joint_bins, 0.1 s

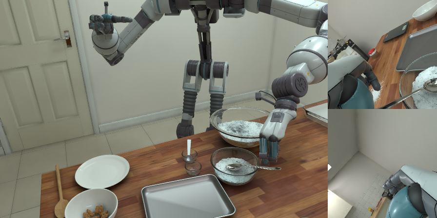R joints 28 45 -6 129 59 -26 87, 632 -165 512, 27 96 7, 96 -27 10, 119, tips 21 -14 152, 30 130 154, 6 130 155. L joints 80 64 -85 86 49 -29 32, 800 464 107, 18 8 -98, -97 19 -16, 28, tips 24 -24 134, 25 -90 135, 8 -55 93. Torso joints 529. Camera 1559 468 642, -81 -39 -43, -41 91 -6

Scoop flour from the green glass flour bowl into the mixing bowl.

128 128 128 128 128 128 128 255 128 128 128 128 128 128 128 128 128 131 131 129 130 135 125 122 57 128 128 128 128 128 128 128 128 128 128
